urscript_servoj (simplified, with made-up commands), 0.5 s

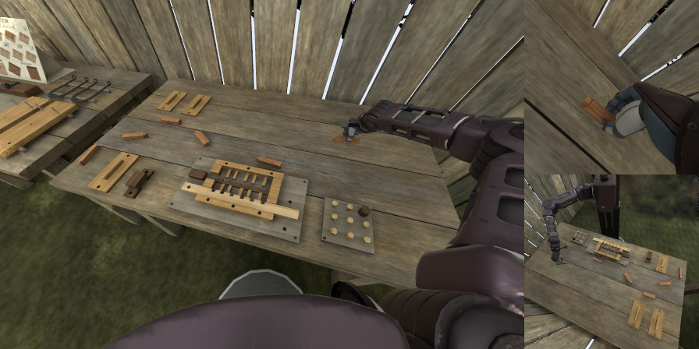R joints 95 56 -118 76 68 -39 51, 603 -370 67, 0 -1 -100, 97 -23 0, 12, tips 13 27 104, 20 51 105, 6 52 105, -8 34 52, -18 34 47. Torso joints 648. Base. Camera 124 -8 539, 58 -4 -82, -7 -100 0
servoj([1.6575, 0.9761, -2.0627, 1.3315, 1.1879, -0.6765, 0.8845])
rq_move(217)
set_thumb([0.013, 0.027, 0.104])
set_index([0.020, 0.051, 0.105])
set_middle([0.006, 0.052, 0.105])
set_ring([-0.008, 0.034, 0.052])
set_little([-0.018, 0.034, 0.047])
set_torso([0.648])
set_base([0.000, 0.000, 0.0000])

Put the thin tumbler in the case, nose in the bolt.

servoj([1.7744, 1.0299, -2.0787, 1.6606, 1.1976, -0.7087, 0.7581])
rq_move(255)
set_thumb([0.014, 0.035, 0.102])
set_index([0.019, 0.047, 0.104])
set_middle([0.005, 0.047, 0.103])
set_ring([-0.008, 0.034, 0.050])
set_little([-0.018, 0.034, 0.044])
set_torso([0.649])
